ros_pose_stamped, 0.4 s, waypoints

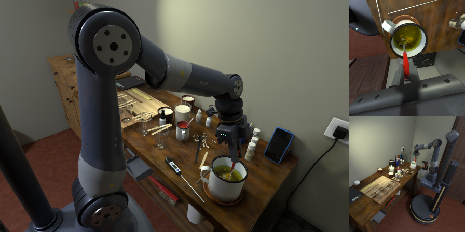R 428 -161 193, 5 -34 -94, 99 13 0, 15. Base. Camera -37 -328 618, 61 58 -54, 71 -71 4
pose: {position: {x: 0.4280, y: -0.1614, z: 0.1926}, orientation: {x: 0.651, y: 0.740, z: -0.113, w: 0.130}}
gripper: {position: 0.0154}
base: {forward: 0.0000, left: 0.0000, turn_left: 0.000}

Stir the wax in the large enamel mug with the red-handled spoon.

pose: {position: {x: 0.4723, y: -0.1260, z: 0.1922}, orientation: {x: 0.650, y: 0.740, z: -0.115, w: 0.131}}
gripper: {position: 0.0082}
base: {forward: 0.0000, left: 0.0002, turn_left: 0.000}
